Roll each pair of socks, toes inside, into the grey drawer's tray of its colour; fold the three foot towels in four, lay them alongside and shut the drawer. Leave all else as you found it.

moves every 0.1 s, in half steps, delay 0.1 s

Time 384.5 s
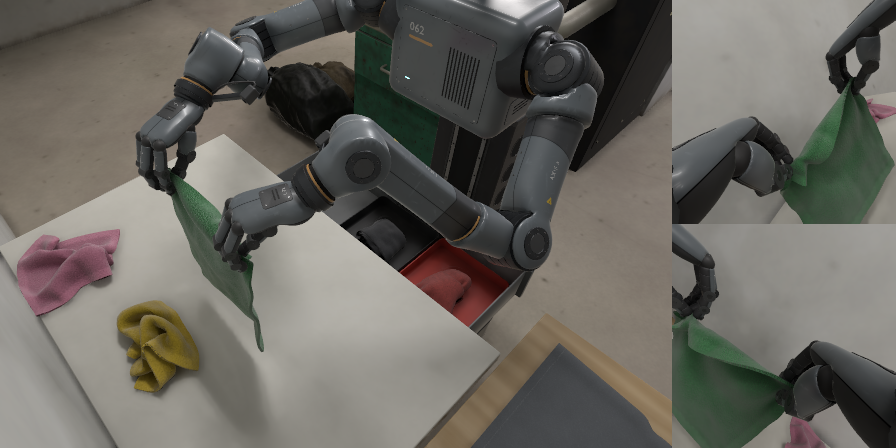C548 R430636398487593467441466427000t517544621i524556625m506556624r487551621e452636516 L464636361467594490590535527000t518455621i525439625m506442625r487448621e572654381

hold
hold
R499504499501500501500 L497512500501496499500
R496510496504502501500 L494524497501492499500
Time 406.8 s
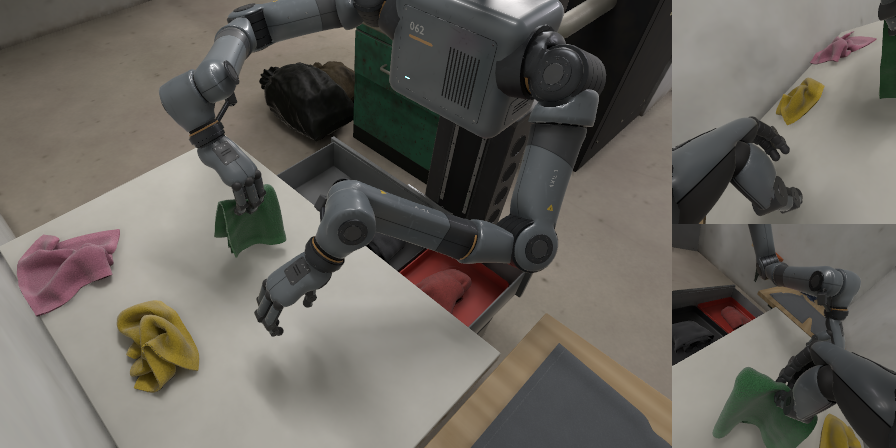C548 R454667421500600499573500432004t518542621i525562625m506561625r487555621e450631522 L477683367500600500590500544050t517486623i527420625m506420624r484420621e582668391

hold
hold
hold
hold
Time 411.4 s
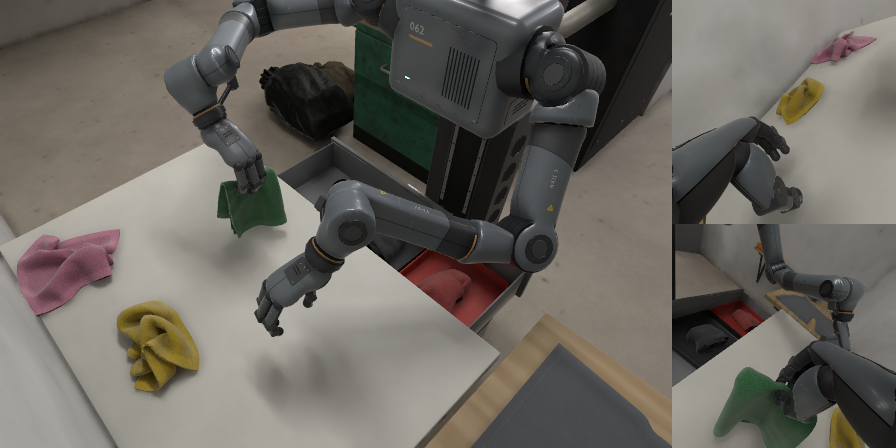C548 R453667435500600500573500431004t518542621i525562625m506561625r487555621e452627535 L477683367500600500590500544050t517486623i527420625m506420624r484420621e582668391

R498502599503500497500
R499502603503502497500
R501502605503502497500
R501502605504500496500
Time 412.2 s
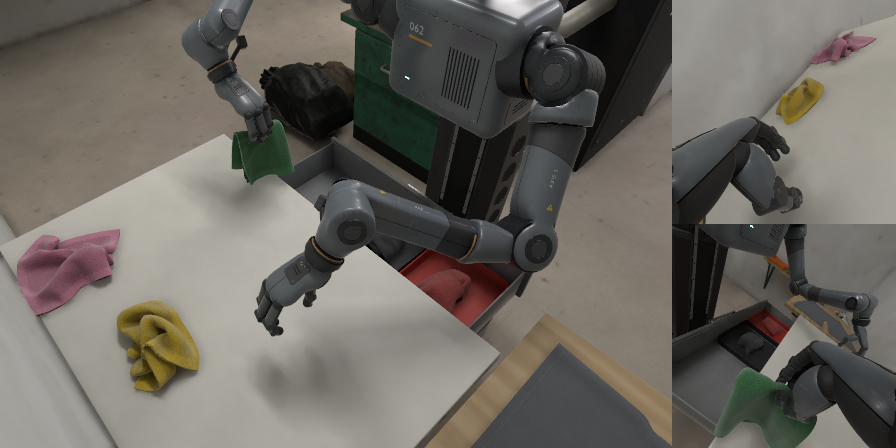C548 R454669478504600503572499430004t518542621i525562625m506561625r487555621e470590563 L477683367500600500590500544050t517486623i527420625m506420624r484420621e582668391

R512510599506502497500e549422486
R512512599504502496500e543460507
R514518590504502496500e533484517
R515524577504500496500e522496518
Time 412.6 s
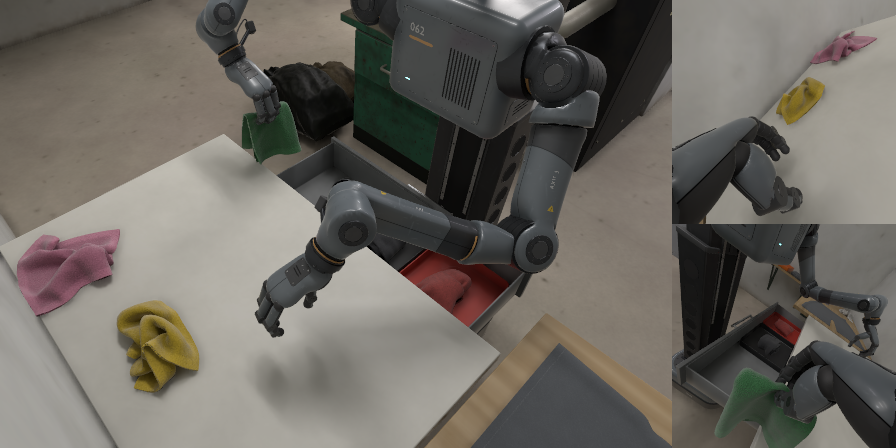C548 R456671498506600506571500429004t518542621i525562625m506561625r487555621e481570560 L478683366500600500590500544050t517486623i527420625m506420624r484420621e582668391

R513528553504500496500e508508515
R511532532506500497500
R509544520
R506554517503498497500
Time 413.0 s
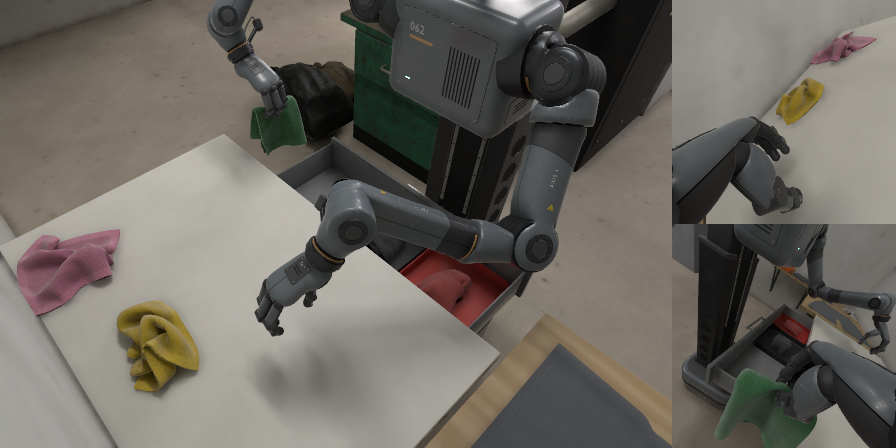C548 R459677511509599508570500429004t518542621i525562625m506561625r487555621e484570563 L477683367500600500590500544050t517486623i527420625m506420624r484420621e582668391

R506560514
R506560511501500499500
R506552508
R504542504503500500500
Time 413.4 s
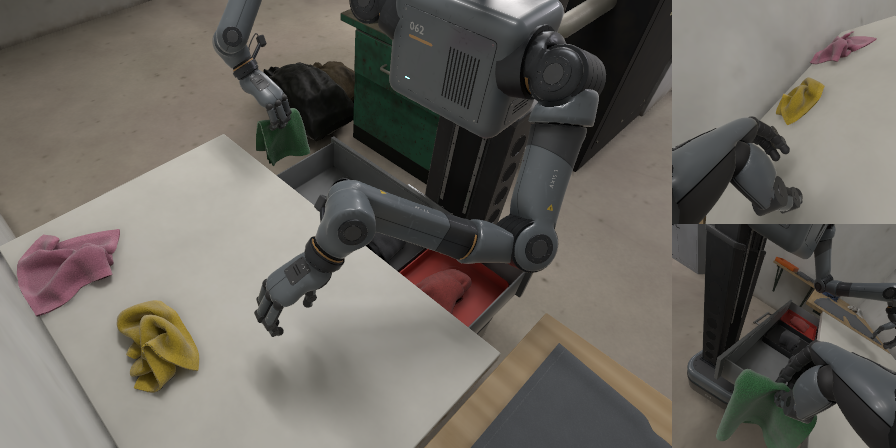C548 R460690514511599510570499429004t518542621i525562625m506561625r487555621e478578564 L477683367500600500590500544050t517486623i527420625m506420624r484420621e582668391

R508530494
R514520485501500501500
R523512475502500504500
R533510468
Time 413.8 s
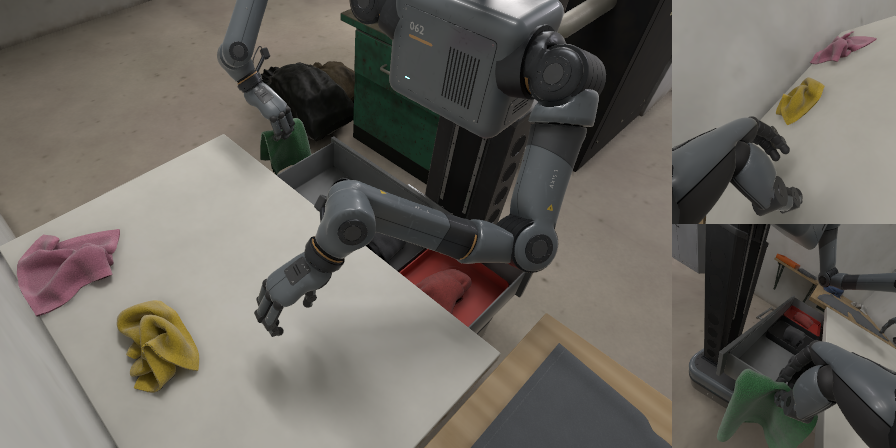C548 R462697513511599511570500429004t518542621i525562625m506561625r487555621e475583564 L477683367500600500590500544050t517486623i527420625m506420624r484420621e582668391

R537510463503500503500
R537512463503500503500
R534514463503500503500
R534516463503500503500t503525488
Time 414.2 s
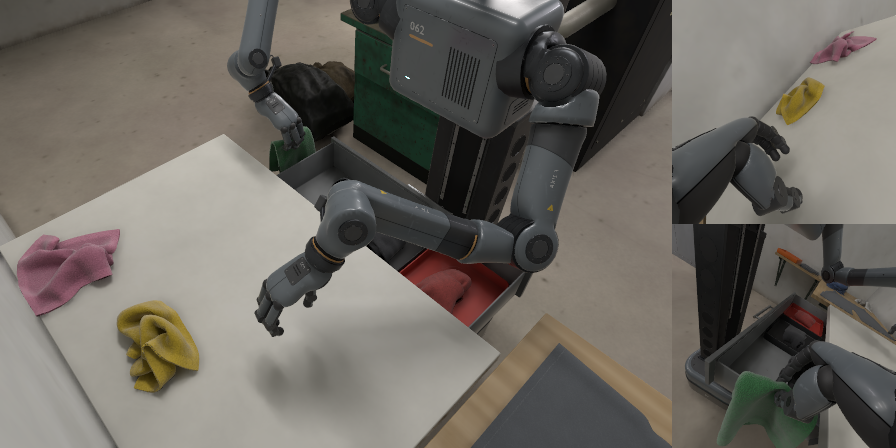C548 R469700506508599513570504429004t518542621i525562625m506561625r487555621e473585564 L477683367500600500590500544050t517486623i527420625m506420624r484420621e582668391

R536518462503500503500
R537520461502500504500
R536522462502500504500
R536520465
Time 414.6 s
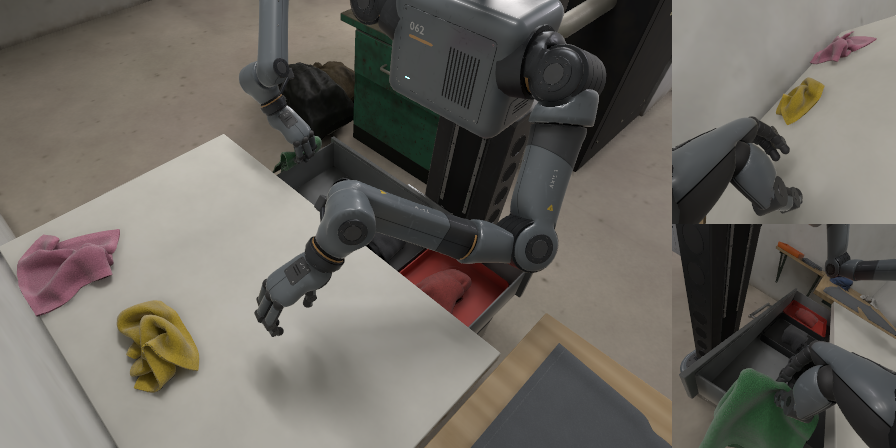C548 R477704498506599516570507429004t517542622i525562625m506561625r487555621e471592565 L477683367500600500590500544050t517486623i527420625m506420624r484420621e582668391

R529516469501500501500
R522514477
R512508487501500501500
hold
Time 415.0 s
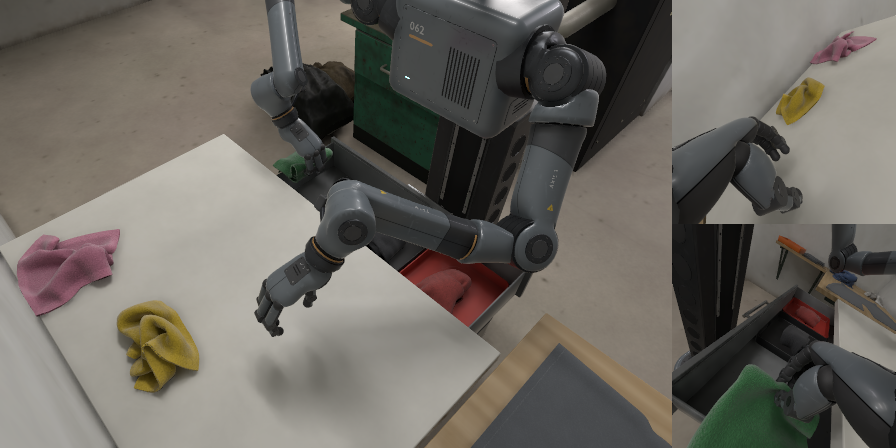C548 R483708492504598517570509429004t517542622i525562625m506561625r487555621e468601565 L477683367500600500590500544050t517486623i527420625m506420624r484420621e582668391

hold
hold
hold
hold
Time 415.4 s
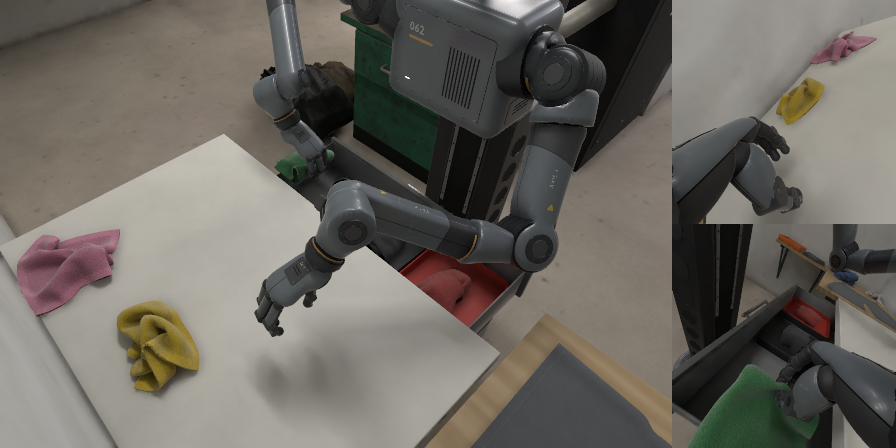C548 R483708491504598518570510429004t517542622i525562625m506561625r487555621e468602565 L477683367500600500590500544050t517486623i527420625m506420624r484420621e582668391

hold
R508504491501500501500
R519508482503498503500e499536507
R529512472504498504500e508576518
R533516468504500504500e522606526
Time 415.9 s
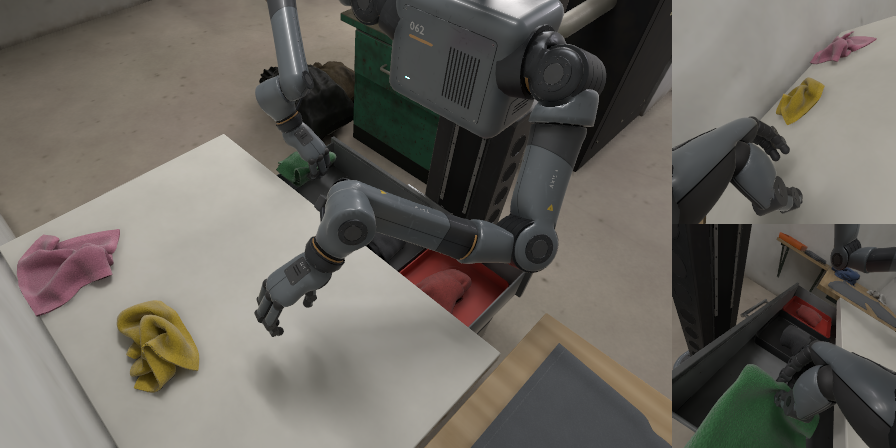C548 R485709489503598519570511430004t517541622i525562625m506561625r487555621e468605566 L477683367500600500590500544050t517486623i527420625m506420624r484420621e582668391

R531518466504502507500e530620517
R530518465504500507500e523604502
R531516466506500505500
R530516468504500504500
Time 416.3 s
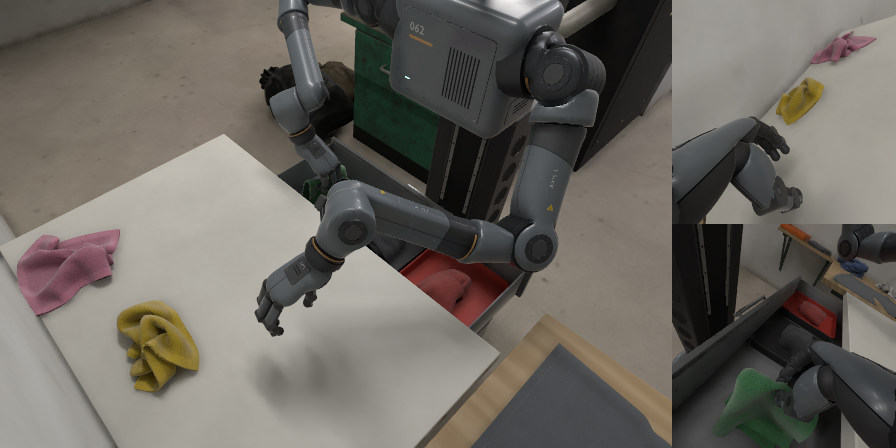C548 R491713483499597522569517430004t517541622i525562625m506561625r487555621e472629569 L477683367500600500590500544050t517486623i527420625m506420624r484420621e582668391

R527518471502498504500
R525518477499498504500
R521518481499498504500
R516518485499500504500
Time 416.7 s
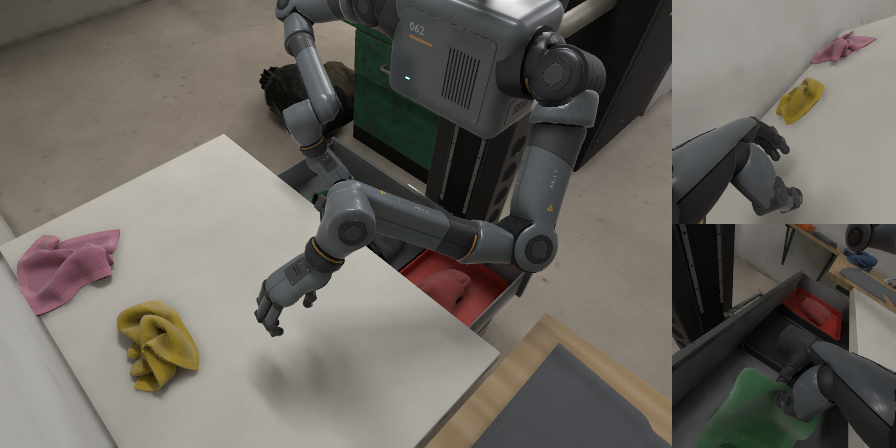C548 R497717476495597524569521431004t517541622i525562625m506561625r487555621e474641565 L477683367500600500590500544050t517486623i527420625m506420624r484420621e582668391

R510520490497500506500
R507522496497498506500
R506524497497498506500
R504524498497498506500
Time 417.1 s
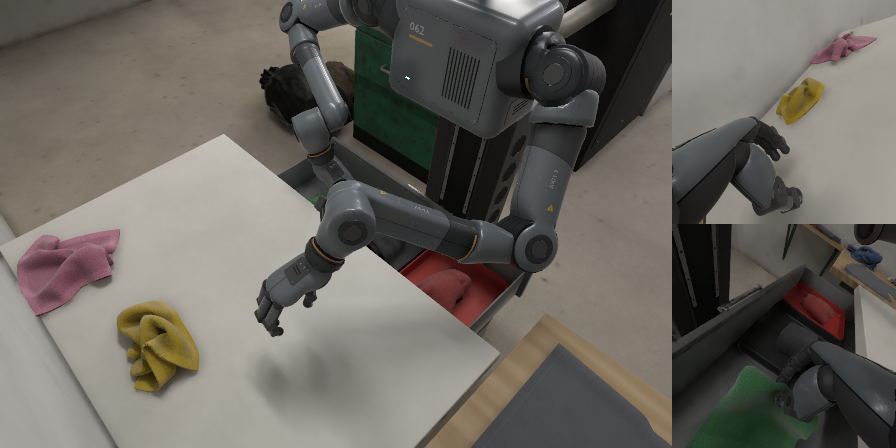C548 R499721474492597523568523431004t517541622i525562625m506561625r487555621e475646563 L477683367500600500590500544050t517486623i527420625m506420624r484420621e582668391

R503520500497498506500
R501516501499498504500
hold
R500502500
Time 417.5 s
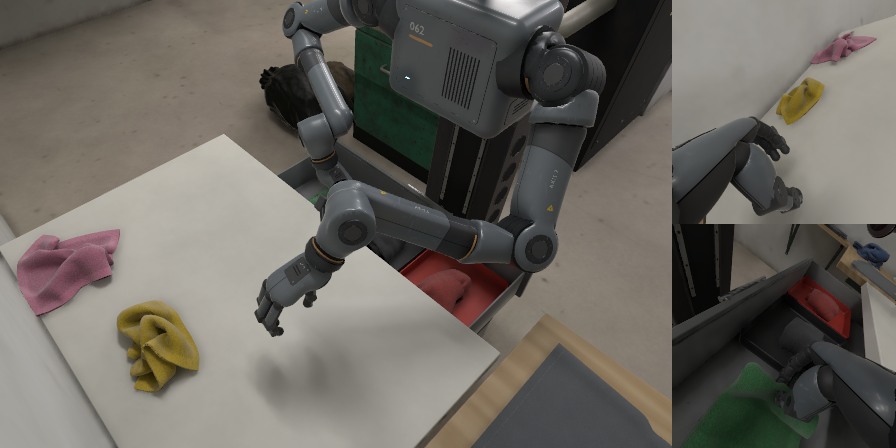C548 R500726474487597522568524431004t517541622i525562625m506561625r487555621e477649563 L477683367500600500590500544050t517486623i527420625m506420624r484420621e582668391

hold
hold
R503504497500500503500
R508506494500500506500
R510506493499500504500
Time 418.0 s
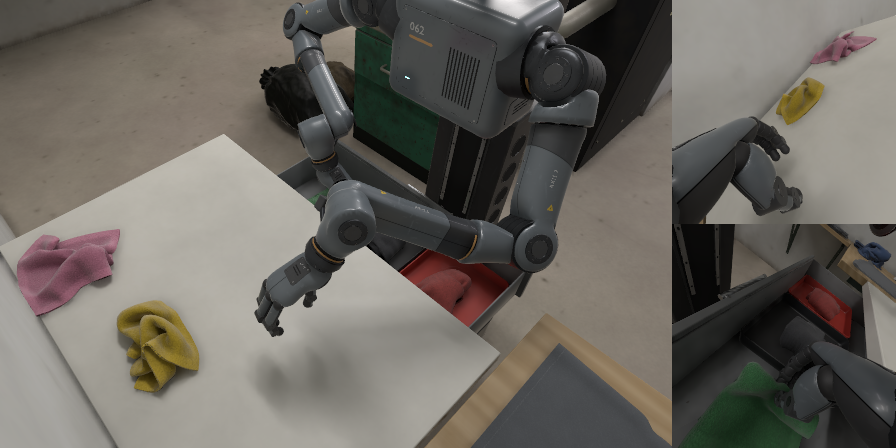C548 R500726473486597522568525431004t517541622i525562625m506561625r487555621e478650562 L477683367500600500590500544050t517486623i527420625m506420624r484420621e582668391

R507506493499498504500t503524488i498482493
R505504494t503521490i499483494m500490496
R504500496497500500500t503520491i499484494m500491496
R503498497497500497500t502514494i499488496m500494497r500501500
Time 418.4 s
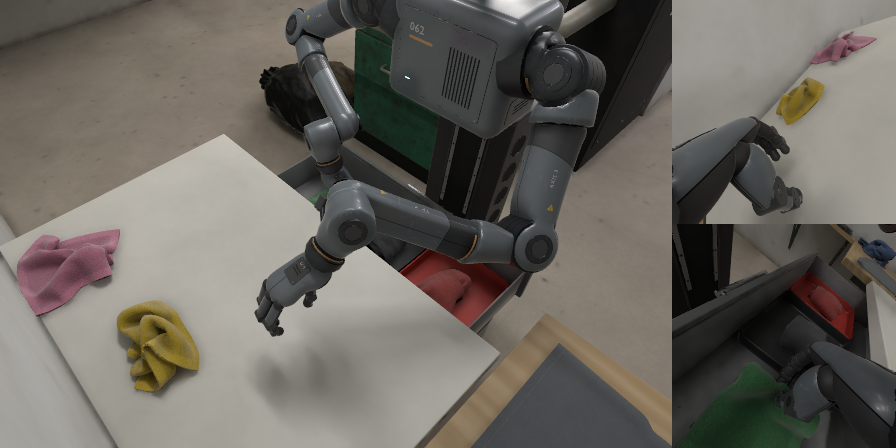C548 R501727472483596521568526432004t517541622i525562625m506560625r487555621e479652561 L477683367500600500590500544050t517486623i527420625m506420624r484420621e582668391

R503496497497500497500t500501499i500495498m500498498r500504500
R504496496497500497500t499487502i500505500m500506500r499508499
R504496496496500496500t499491502i500501500m500501500r499506500
R505494494494500495500t500486501i501506500m500507500r499509500
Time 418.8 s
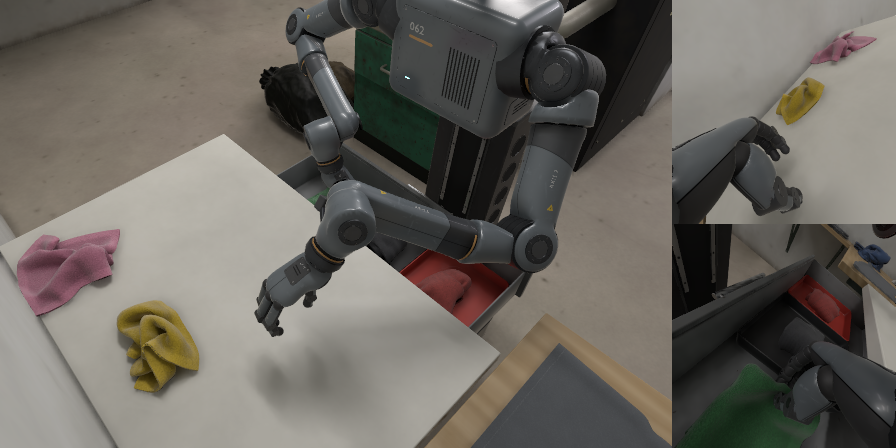C548 R502727471485597519568524431008t517537622i525562624m506561624r486558621e479652562 L477683367500600500590500544050t517486623i527420625m506420624r484420621e582668391

R507492493493500493500t500495500i500501500m500504500r500504500
R508492491493500493500t500493500i501506500m500508500r499508500
R508490491493500493500t500499500i500502500m500502500r500503500
R508488491491500492500t500494500i501507500m500506500r499507500
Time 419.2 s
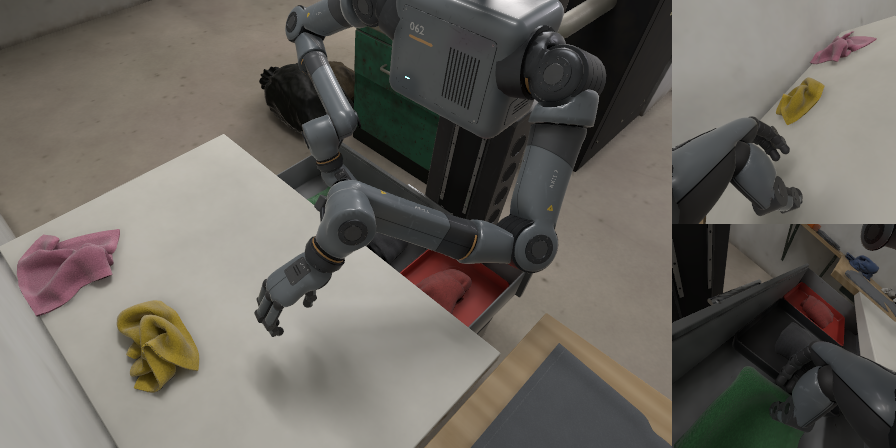C548 R504726469490599514569517430024t517526623i525566625m506567624r486566621e479651563 L477683367500600500590500544050t517486623i527420625m506420624r484420621e582668391

R508488491493500490500t500498500i500502500m500501500r500502500
R507484490494500492500t500493500i501507500m500507500r499507500
R504478487496500493500t500498500i500501500m500502500r500502500
R501472487497500492500t500493500i501506500m500507500r499507500
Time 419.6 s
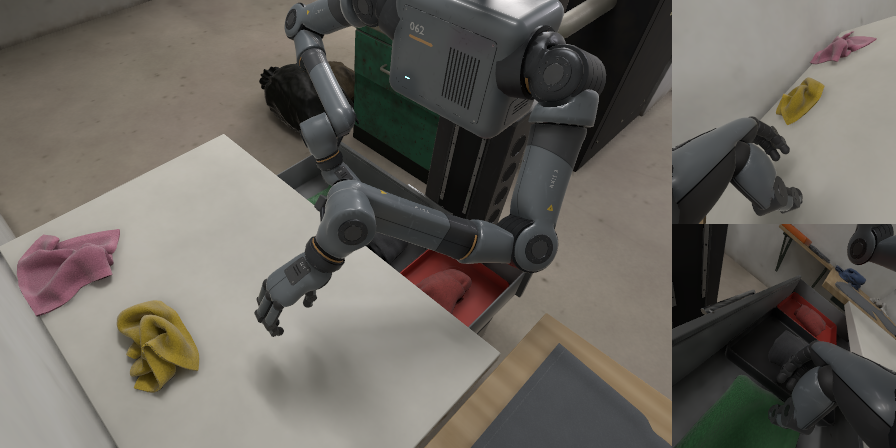C548 R506723467496600508570509429033t517522624i526572625m506572624r485572621e478649563 L477683367500600500590500544050t517486623i527420625m506420624r484420621e582668391

R500466486497500492500t500498500i500501500m500501500r500501500
R498464485497500492500t500493500i501507500m500506500r499506500
R500466486498502493500m500505500r500505500
R498470487500502494500
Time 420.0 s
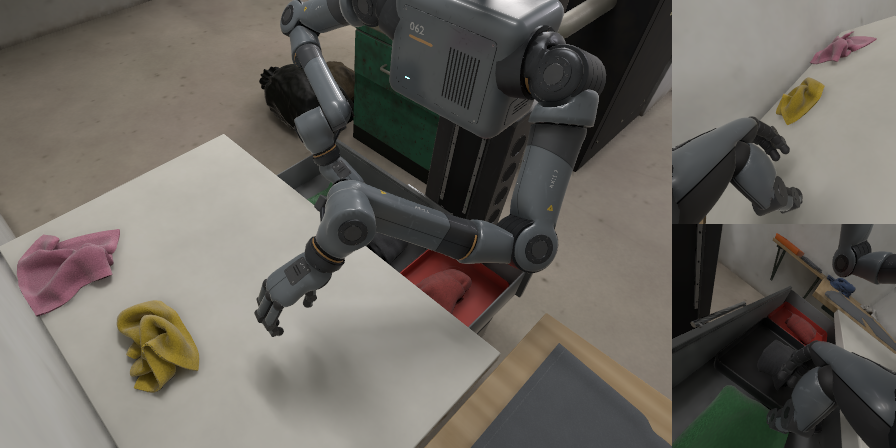C548 R506716464502600506571503429043t517517624i526576625m506577625r485577621e476647562 L477683367500600500590500544050t517486623i527420625m506420624r484420621e582668391

R498476490500500494500
hold
hold
R500500500
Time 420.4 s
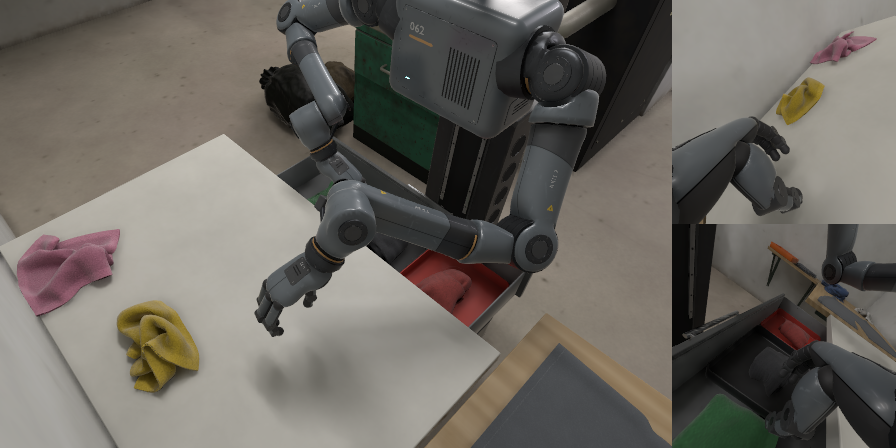C548 R506711462506600505570500429052t517513624i527581625m506581625r484581621e474646561 L477683367500600500590500544050t517486623i527420625m506420624r484420621e582668391

hold
R500498500
R498494496501500499500
R497486492504500496500
R494478486505500494500
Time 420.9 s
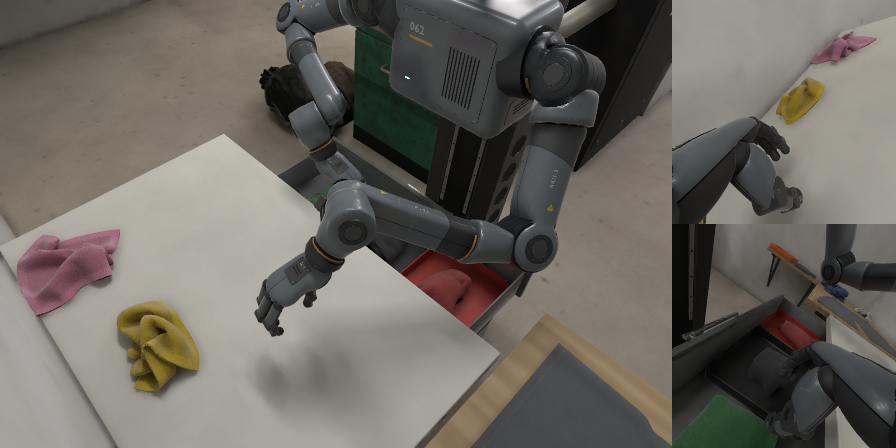C548 R506710461506600506570500429052t517513624i527581625m506581625r484581621e473646561 L477683367500600500590500544050t517486623i527420625m506420624r484420621e582668391

R491472480505500494500
R486470476504500496500
R485468475503500497500
R479466475
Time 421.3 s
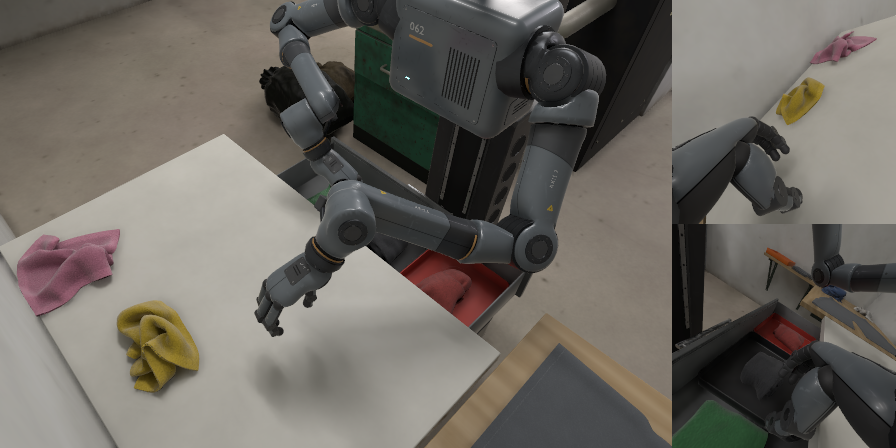C548 R503704457510599510570500429052t517513624i527581625m506581625r484581621e470647556 L477683367500600500590500544050t517486623i527420625m506420624r484420621e582668391

R472466474499502501500m500499500r500499500
R458466475497504503500
R445464476496506504500t500502500m500499500r500498500
R435464475496508504500t500501500i500499500m500499500r500499500
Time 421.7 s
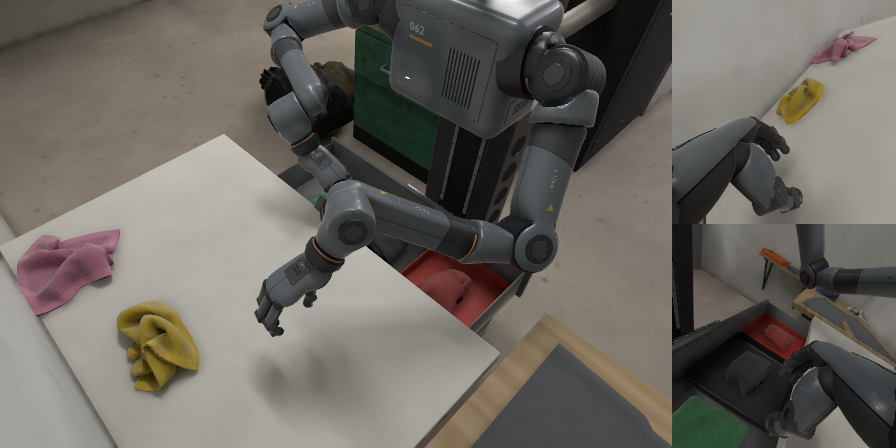C548 R496696452509599508569500428052t517512624i527581625m506581625r484581621e466645552 L477683367500600500590500544050t517486623i527420625m506420624r484420621e582668391

R428470477497510506500i500499500r500499500
R426476480497510506500t500505500i500497500m500498500
R426482483496512504500t500501500i500499500m500499500
R419486484496518504500t500506500i500497500m500498500
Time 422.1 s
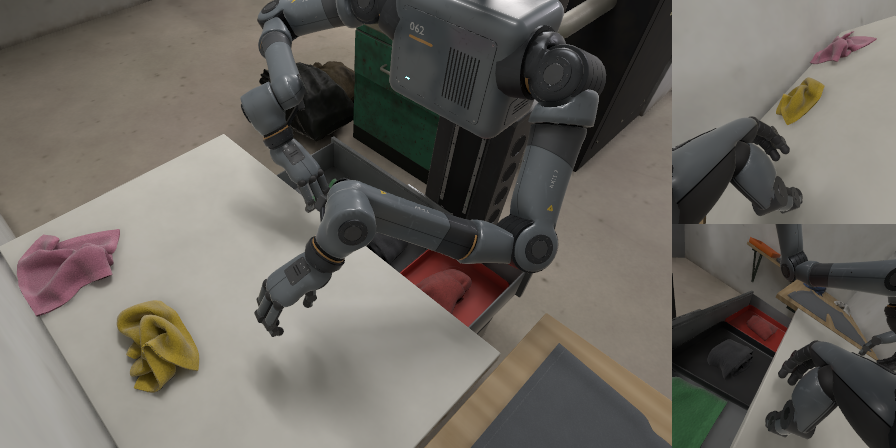C548 R481690447506600505564500423048t517515624i526579625m506579625r484580621e463642550 L477683367500600500590500544050t517486623i527420625m506420624r484420621e582668391

R410488487497522506500t500499500i500499500m500499500r500499500
R402490493499526504500
R398490495499528504500i500501500
R394490497497532506500
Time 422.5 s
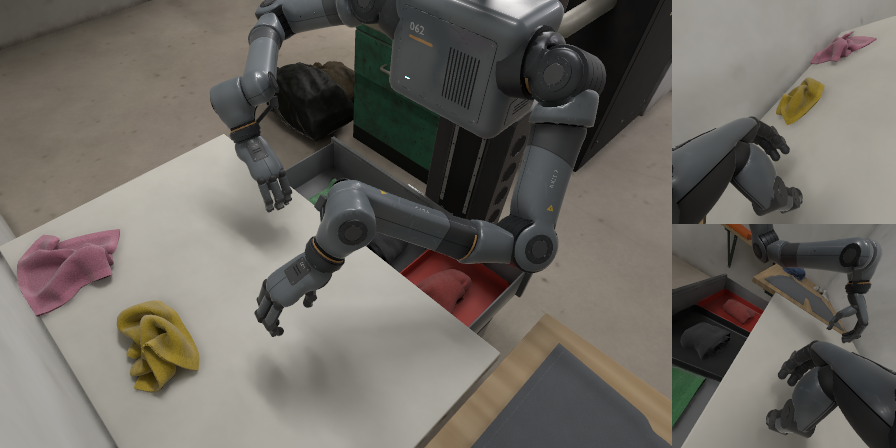C548 R461687445504600502549500413046t517516624i526578625m506578625r485579621e462639550 L477683367500600500590500544050t517486623i527420625m506420624r484420621e582668391

R392490498497534506500t501500500i500499500r500499500
R394494499499536504500t500501500i500499500
R395494498499536504500
R397496496500536503500
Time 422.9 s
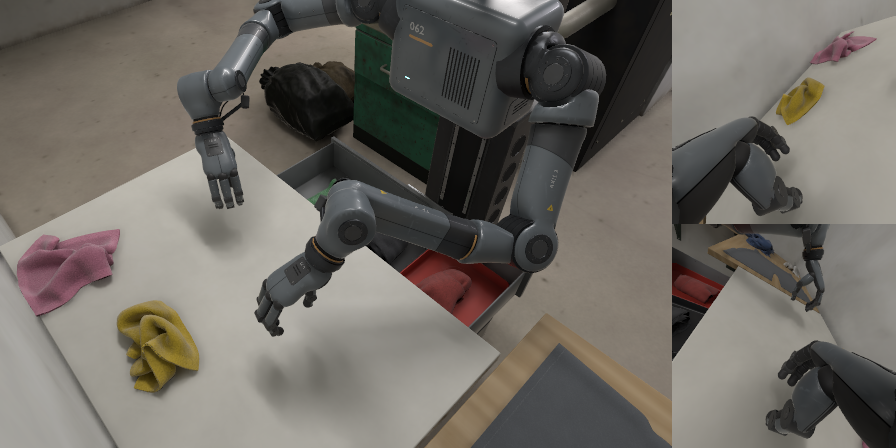C548 R437685444502600500525500403046t517516624i526577625m506578625r485578621e461638550 L477683367500600500590500544050t517486623i527420625m506420624r484420621e582668391

R401496495500534503500r500499500
R411498493500532503500m500499500
R418500491500532503500m500499500
R419502487500532503500t500504500i500497500
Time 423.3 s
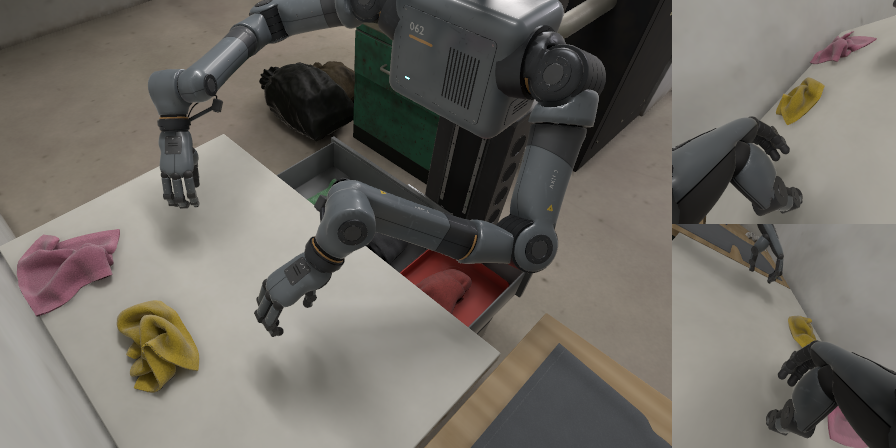C548 R417684443501600500500500400045t517516624i526577625m506578625r485578621e459638545 L477683367500600500590500544050t517486623i527420625m506420624r484420621e582668391

R417504486500532503500t500501500i500499500r500499500
R419506484501532501500t500505500i500497500m500499500
R422508484501534501500t500499500i500499500m500499500r500499500
R424510484500532503500i500501500m500499500
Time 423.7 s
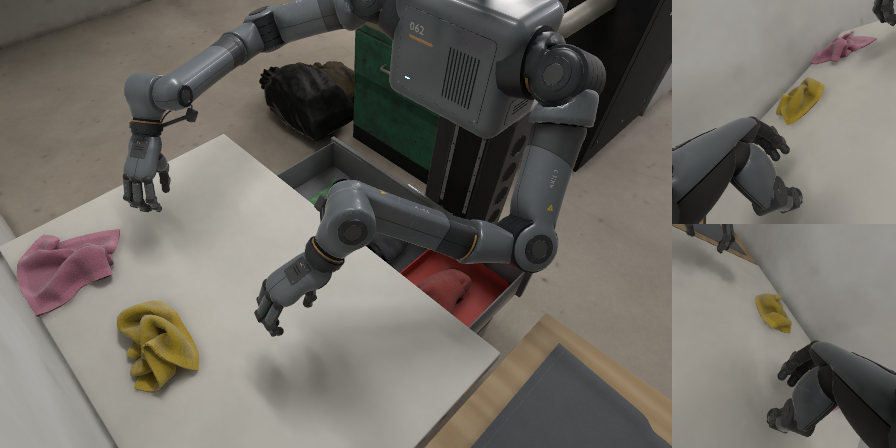C548 R399685440501600500476500403041t517519624i526575625m506577625r485577621e456640537 L477683367500600499590500544050t517486623i527420625m506420624r484420621e582668391

R430510484500530503500t500498500i500501500m500499500
R437510485500528503500
R444510486500526503500t500501500r500499500
R457508487501522501500i500499500
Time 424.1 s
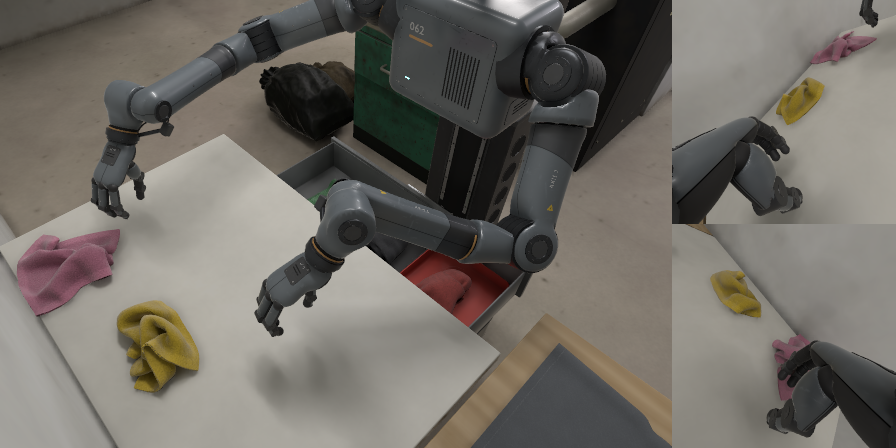C548 R384687437500600500454500411042t517517624i526576625m506576624r485577621e454640526 L477683367500600499590500544050t517486623i527420625m506420624r484420621e582668391

R469506490501516501500
R483504495
R494502497499502501500
hold
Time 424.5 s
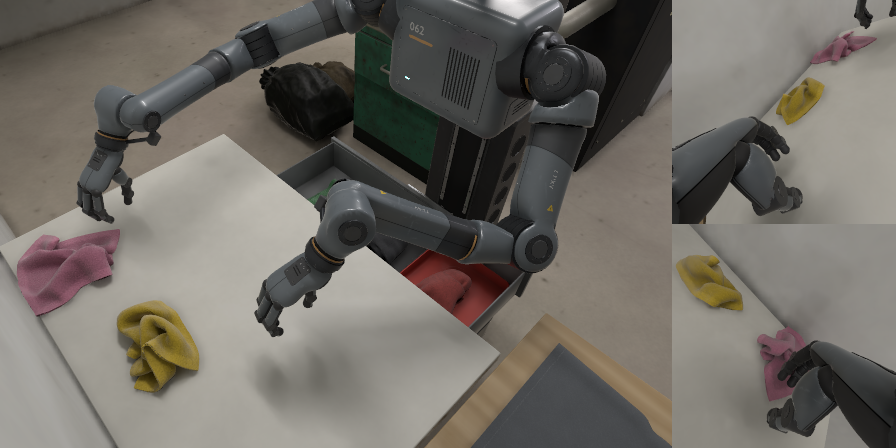C548 R378688435500600500446500416041t517518624i526575625m506576624r485576621e453640519 L477683367500600500590500544050t517486623i527420625m506420624r484420621e582668391

hold
R494504495r500499500
R485510486
R482516478t500505500i500497500m500499500
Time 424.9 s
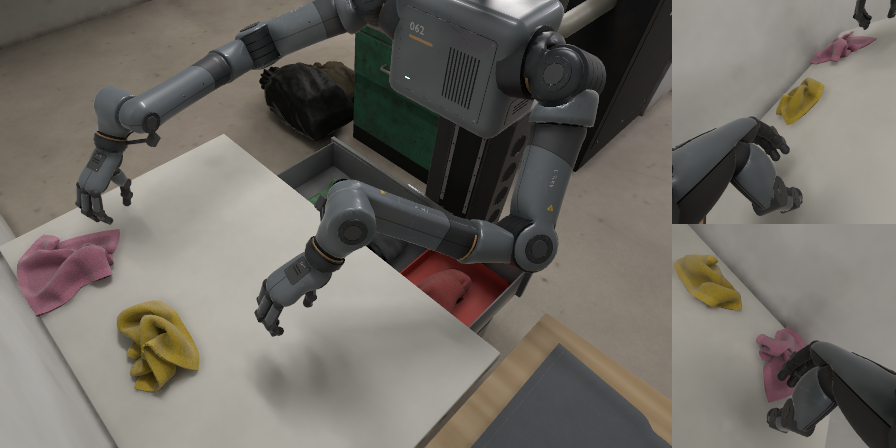C548 R377689434500600500446500416041t517518624i526575625m506576624r485575621e453641518 L477683367500600499590500544050t517486623i527420625m506420624r484420621e582668391

R479522475499498501500t500502500i500498500m500498500r500499500
R477524475t501506499i500496500
R477522478t500499500i500501500
R481520482i500501500
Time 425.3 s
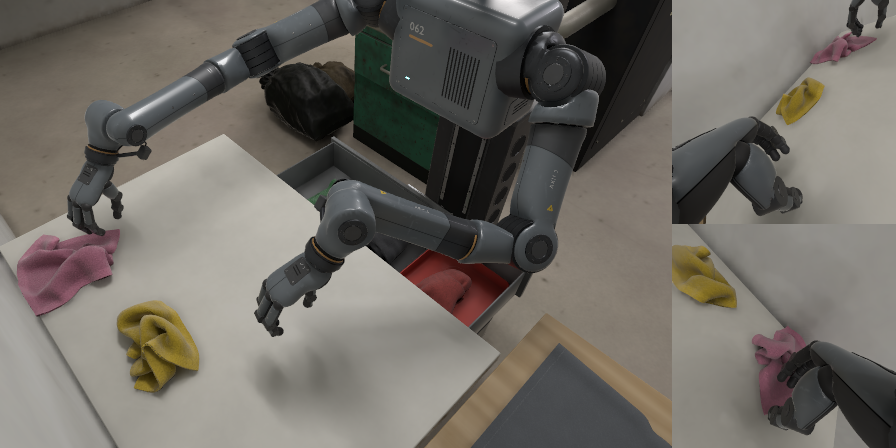C548 R372694429500600499447499415034t517522623i526572625m506574624r485574621e453640508 L477683367500600499590500544050t517486623i527420625m506420624r484420621e582668391

R488518489500500503500
R496516493
R499516499
R500514500
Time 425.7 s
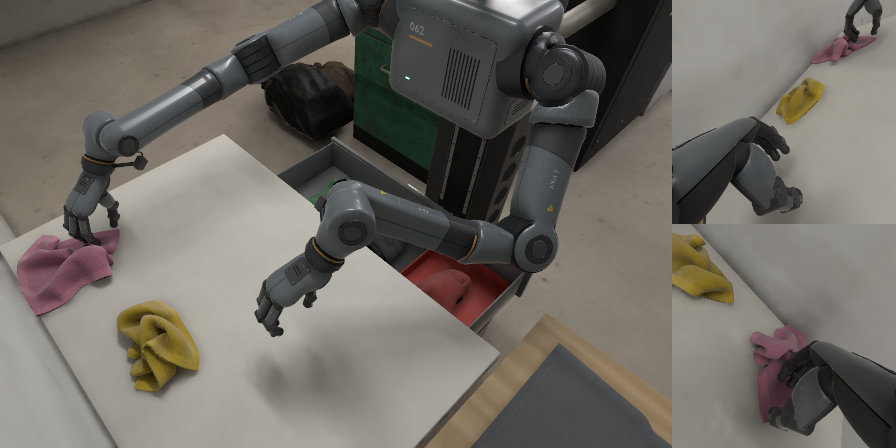C548 R370698427499600499447499415037t517520624i526574625m506574624r485574621e454638499 L477683367500600500590500544050t517486623i527420625m506420624r484420621e582668391

R500514500
R500514500
R500512500
R501508501
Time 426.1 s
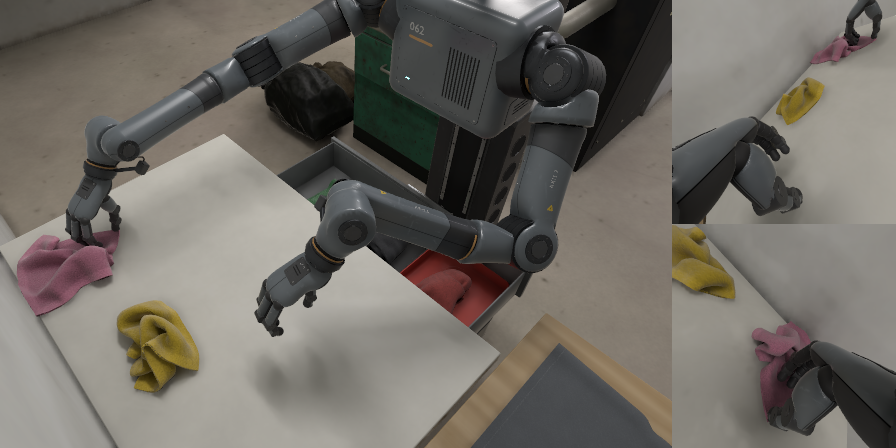C548 R370701427499600499447499415037t517520624i526573625m506574624r485574621e455639497 L477683367500600500590500544050t517486623i527420625m506420624r484420621e582668391

R501506501
R499506501
hold
hold
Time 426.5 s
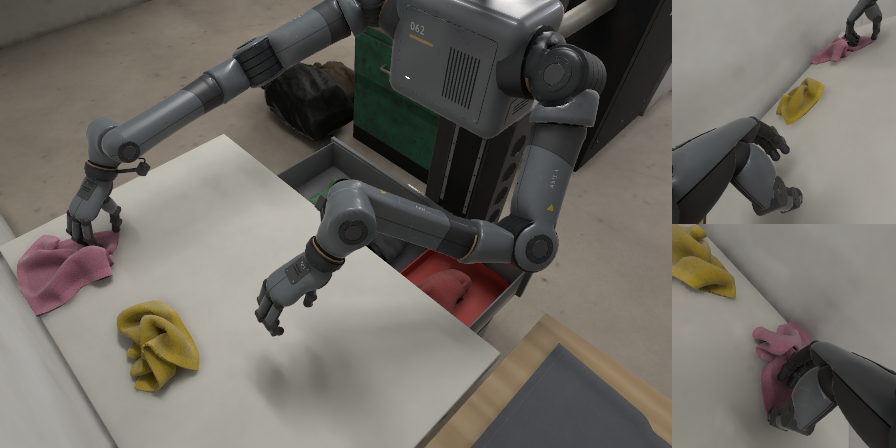C548 R370702427499600499447498415037t517520624i526573625m506574624r485574621e455639496 L478683367500600500590500544050t517486623i527420625m506420624r484420621e582668391

hold
Rt500501500r500498500
Rt501507499i500497500m500499500r501494500
R501504501t501513498i500494499m500497499
Rt501516496i499491498m500495499
Rt500510498i499493499r500497500
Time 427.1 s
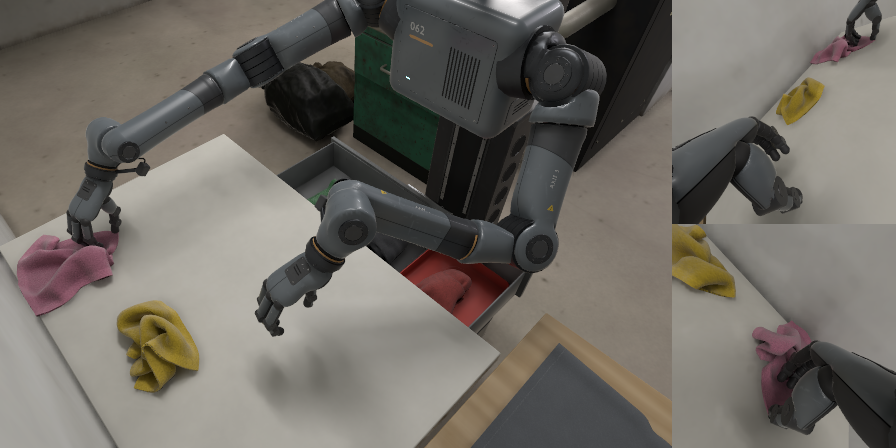C548 R370702426499600499447498415030t517525623i526571625m506573624r485570621e455639497 L478683367500600500590500544050t517486623i527420625m506420624r484420621e582668391

Rt500502500i500497500r500497500
Rt500498501r500496500
Rt500496502m500499501
Rt500501500i500498500m500498501r500497500
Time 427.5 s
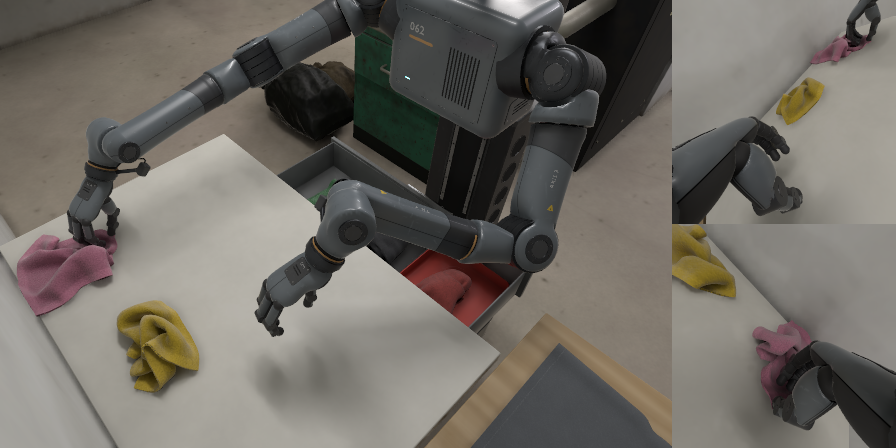C548 R370702427499600499447498415017t517534622i525566624m506569623r486566621e455639497 L478683367500600500590500544050t517486623i527420625m506420624r484420621e582668391

Rt500503499i500497499m500497500
Rt501512497i499493499m500495499r500498500
Rt501515495i499490497m500494498
Rt502520492i499487496m500493498r500498500
